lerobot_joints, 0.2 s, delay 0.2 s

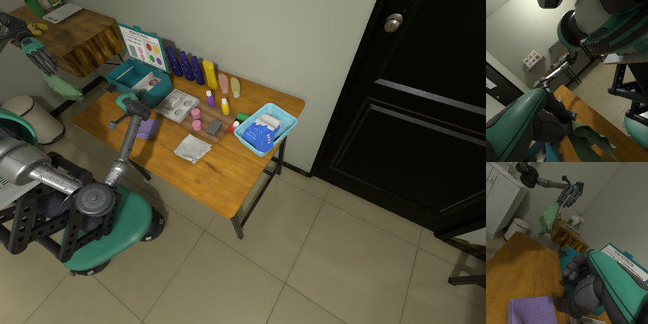R joints 7 58 3 115 113 -62 -63, 444 -205 841, 15 44 -89, 27 84 46, 40, tips 15 20 124, 21 74 125, 4 75 125, -12 75 122, -27 77 109. L joints 56 52 -27 106 126 -94 -62, 409 150 962, -13 -36 -92, 34 86 -39, 0, tips 14 -40 125, 21 -52 126, 5 -51 127, -13 -47 122, -28 -49 109. Torso joints 171. Base. Camera 98 -1014 1528, 42 30 -86, 47 -88 -7
{"right_j1.pos": 6.7, "right_j2.pos": 57.8, "right_j3.pos": 3.0, "right_j4.pos": 114.8, "right_j5.pos": 113.4, "right_j6.pos": -62.0, "right_j7.pos": -62.7, "right_grip.pos": 41, "right_thumb_x.pos": 15.1, "right_thumb_y.pos": 19.6, "right_thumb_z.pos": 124.4, "right_index_x.pos": 20.8, "right_index_y.pos": 74.2, "right_index_z.pos": 125.3, "right_middle_x.pos": 3.9, "right_middle_y.pos": 74.5, "right_middle_z.pos": 125.3, "right_ring_x.pos": -12.4, "right_ring_y.pos": 75.2, "right_ring_z.pos": 121.8, "right_little_x.pos": -27.4, "right_little_y.pos": 76.9, "right_little_z.pos": 109.4, "left_j1.pos": 55.9, "left_j2.pos": 52.3, "left_j3.pos": -27.2, "left_j4.pos": 105.9, "left_j5.pos": 126.1, "left_j6.pos": -94.2, "left_j7.pos": -61.5, "left_grip.pos": 0, "left_thumb_x.pos": 13.9, "left_thumb_y.pos": -39.5, "left_thumb_z.pos": 125.2, "left_index_x.pos": 21.3, "left_index_y.pos": -52.2, "left_index_z.pos": 126.2, "left_middle_x.pos": 5.1, "left_middle_y.pos": -51.1, "left_middle_z.pos": 126.5, "left_ring_x.pos": -12.8, "left_ring_y.pos": -46.8, "left_ring_z.pos": 121.6, "left_little_x.pos": -28.0, "left_little_y.pos": -49.1, "left_little_z.pos": 109.3, "t1.pos": 171.4, "forward.pos": 0.0, "left.pos": 0.0, "turn_left.pos": 0.0}

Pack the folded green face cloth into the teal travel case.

{"right_j1.pos": 5.3, "right_j2.pos": 58.4, "right_j3.pos": 5.2, "right_j4.pos": 114.5, "right_j5.pos": 114.1, "right_j6.pos": -62.9, "right_j7.pos": -62.8, "right_grip.pos": 41, "right_thumb_x.pos": 15.1, "right_thumb_y.pos": 19.4, "right_thumb_z.pos": 124.4, "right_index_x.pos": 20.8, "right_index_y.pos": 74.2, "right_index_z.pos": 125.3, "right_middle_x.pos": 4.0, "right_middle_y.pos": 73.8, "right_middle_z.pos": 125.2, "right_ring_x.pos": -12.4, "right_ring_y.pos": 75.1, "right_ring_z.pos": 121.8, "right_little_x.pos": -27.3, "right_little_y.pos": 77.4, "right_little_z.pos": 109.4, "left_j1.pos": 60.7, "left_j2.pos": 48.9, "left_j3.pos": -31.5, "left_j4.pos": 104.0, "left_j5.pos": 123.3, "left_j6.pos": -103.0, "left_j7.pos": -64.8, "left_grip.pos": 0, "left_thumb_x.pos": 19.5, "left_thumb_y.pos": -78.1, "left_thumb_z.pos": 104.7, "left_index_x.pos": 18.9, "left_index_y.pos": -28.9, "left_index_z.pos": 115.0, "left_middle_x.pos": 4.8, "left_middle_y.pos": -39.7, "left_middle_z.pos": 120.1, "left_ring_x.pos": -12.8, "left_ring_y.pos": -47.5, "left_ring_z.pos": 121.6, "left_little_x.pos": -27.9, "left_little_y.pos": -49.9, "left_little_z.pos": 109.3, "t1.pos": 171.5, "forward.pos": 0.0, "left.pos": 0.1, "turn_left.pos": 0.0}
